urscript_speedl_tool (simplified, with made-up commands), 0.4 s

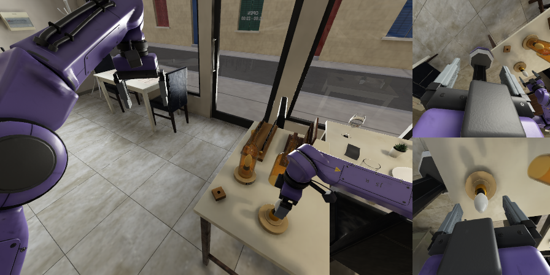R 268 517 286, 0 100 0, 51 0 86, 94. L -174 201 421, 0 100 0, 99 0 16, 94. Base. Camera 657, 0 62 78, 100 0 0

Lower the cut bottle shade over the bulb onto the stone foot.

right: speedl(in_tool([0.020, 0.095, -0.139, -0.01, 0.01, 0.66]), a=5)
right: rq_move(0)
left: speedl(in_tool([0.000, 0.000, 0.000, 0.00, 0.00, 0.00]), a=5)
left: rq_move(0)
set_base([0.000, 0.000, 0.000])
